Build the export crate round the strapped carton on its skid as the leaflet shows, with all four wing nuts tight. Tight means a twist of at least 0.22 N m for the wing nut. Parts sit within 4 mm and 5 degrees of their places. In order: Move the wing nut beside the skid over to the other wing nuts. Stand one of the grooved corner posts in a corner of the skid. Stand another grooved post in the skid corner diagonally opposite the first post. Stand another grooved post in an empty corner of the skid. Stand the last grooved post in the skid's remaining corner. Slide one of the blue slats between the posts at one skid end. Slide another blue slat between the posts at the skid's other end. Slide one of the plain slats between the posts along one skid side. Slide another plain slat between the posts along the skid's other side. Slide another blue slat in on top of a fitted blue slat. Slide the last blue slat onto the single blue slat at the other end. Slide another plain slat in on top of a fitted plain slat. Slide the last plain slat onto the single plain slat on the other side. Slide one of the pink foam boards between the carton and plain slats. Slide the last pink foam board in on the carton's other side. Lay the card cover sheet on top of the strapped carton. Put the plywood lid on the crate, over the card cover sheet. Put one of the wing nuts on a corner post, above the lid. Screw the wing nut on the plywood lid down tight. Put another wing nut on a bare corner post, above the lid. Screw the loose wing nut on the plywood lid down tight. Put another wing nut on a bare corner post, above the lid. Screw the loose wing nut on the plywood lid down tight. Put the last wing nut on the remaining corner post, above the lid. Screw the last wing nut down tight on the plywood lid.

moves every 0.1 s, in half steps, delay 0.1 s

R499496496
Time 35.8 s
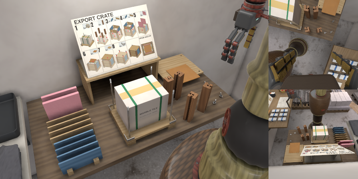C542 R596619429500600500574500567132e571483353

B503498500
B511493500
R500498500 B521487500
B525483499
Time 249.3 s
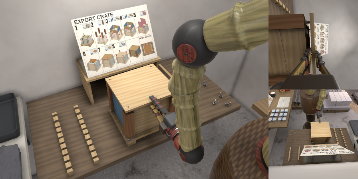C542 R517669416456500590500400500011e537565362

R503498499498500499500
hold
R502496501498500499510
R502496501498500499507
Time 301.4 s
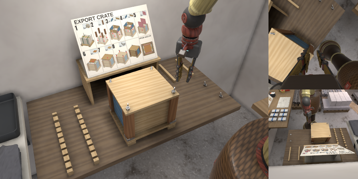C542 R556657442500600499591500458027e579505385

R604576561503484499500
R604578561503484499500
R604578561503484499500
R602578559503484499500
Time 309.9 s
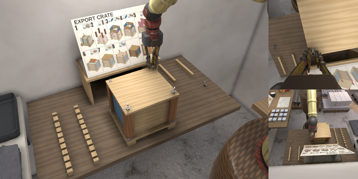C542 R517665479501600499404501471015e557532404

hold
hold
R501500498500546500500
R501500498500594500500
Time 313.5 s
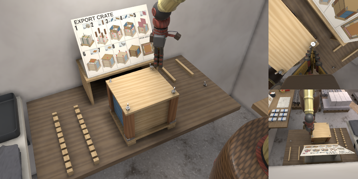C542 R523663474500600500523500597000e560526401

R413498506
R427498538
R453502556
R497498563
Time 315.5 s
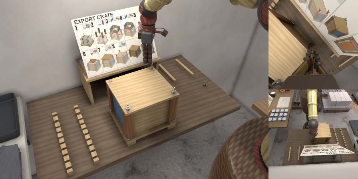C542 R515664487501600499523501597000e555537408

R569494448
R526496433
R486498432
R443500451
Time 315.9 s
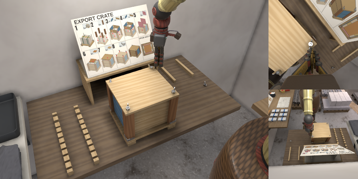C542 R525663476500600500523500597000e561527402

R421500477
R416498517
R432498542
R468500561
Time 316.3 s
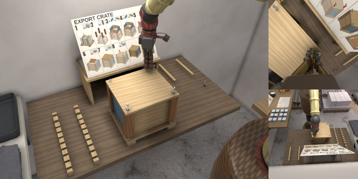C542 R512664475501600500523500597000e555530402

R507498564
R552496546
R579492521
R588494484
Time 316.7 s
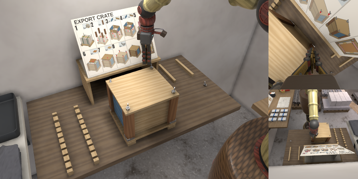C542 R514664486501600499523501597000e554538407

R580494460502500501530
R545482463
R513470481
R480468491
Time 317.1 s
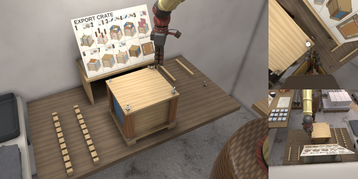C542 R527661481500600500523500597000e562528404

R463474491
R453486488
R456494487
R473500486
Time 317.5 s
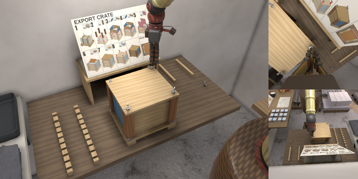C542 R519659480501600500523500597004e558528403

hold
hold
hold
R501496498
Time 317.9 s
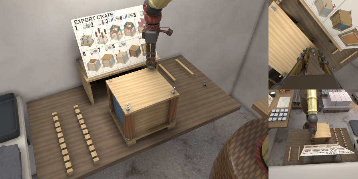C542 R518659479500600500523500597030e558528403

hold
hold
hold
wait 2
R501504496500498500500
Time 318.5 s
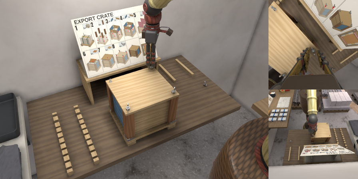C542 R517659479500600500523500597030e557528403

R501512498500494500500
R501524498500490500500
R501526498500488500470
R501524496500490500500
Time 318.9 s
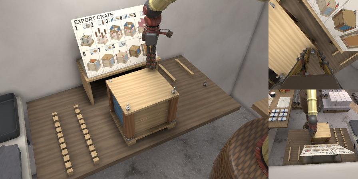C542 R517663479501600499517500598030e557531404

R501518496500492500500
hold
hold
hold
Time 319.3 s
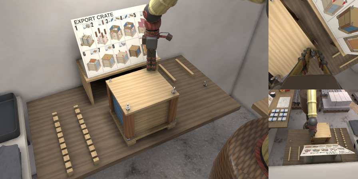C542 R517666479501600499514501599017e556533405

hold
hold
hold
hold
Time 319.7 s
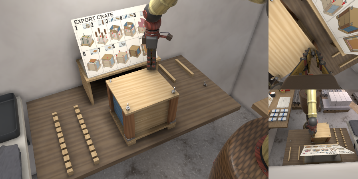C542 R517666479501600499514501599015e556533405

hold
hold
hold
R499494496500536500500
R501494496500574500500
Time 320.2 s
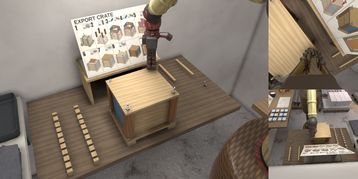C542 R517666479501600499515501599015e556533405

R499494496500596500500
R499494496500598500500
R499494496500598500500
R499494496500598500500
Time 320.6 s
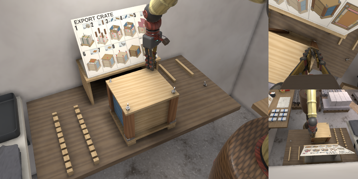C542 R518666479500600499572500570015e557533405

R499494496500598500500
R499494496500596500500
R499494496500588500500
R499494496500580500500
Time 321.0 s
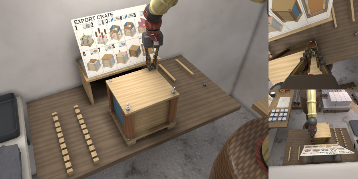C542 R518666479500600499600500503015e557533405

R499494496500576500500
R499494496500574500500
R499494496500558500500
R499494497500540500500
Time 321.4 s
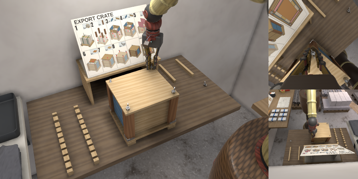C542 R518666479500600499592500460015e557533405

R501496496500492500500
hold
hold
hold
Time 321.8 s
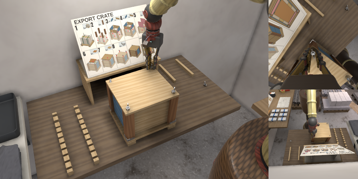C542 R518666479500600499592500460015e557533405

hold
R499496496500498500513
hold
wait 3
R501496498
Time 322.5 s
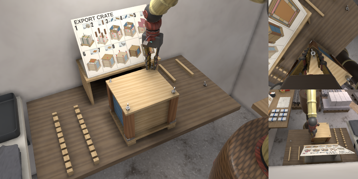C542 R518666479500600499592500460028e557533405

hold
hold
R501494498
R501486498
R501476498
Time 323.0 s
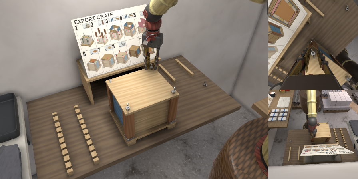C542 R518666479500600499592499461028e557533405

R501458496
R505444498
R516440503500498500500
R531448509500496500500
